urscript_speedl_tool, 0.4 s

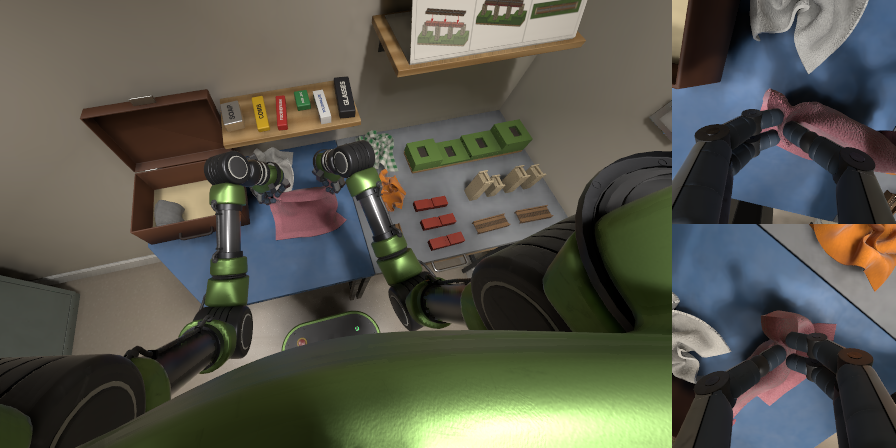R -24 729 461, -3 99 12, 81 9 -57, 0, tips 0 -7 141, 12 10 145, -12 8 144. L -185 729 423, -3 99 12, 87 -4 48, 0, tips 0 8 141, 12 -9 144, -12 -10 144. Base. Camera 869, 0 91 41, 100 0 0

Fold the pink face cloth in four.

speedl(in_tool([0.022, -0.023, 0.057, 0.04, 0.05, -0.05]), a=5) # right
rq_move(255) # right
set_thumb([0.000, 0.000, 0.000]) # right
set_index([0.000, 0.000, 0.000]) # right
set_middle([0.000, 0.000, 0.000]) # right
speedl(in_tool([0.030, 0.010, 0.057, -0.03, 0.04, 0.04]), a=5) # left
rq_move(255) # left
set_thumb([0.000, 0.000, 0.000]) # left
set_index([0.000, 0.000, 0.000]) # left
set_middle([0.000, 0.000, 0.000]) # left
set_base([0.000, 0.000, 0.000])
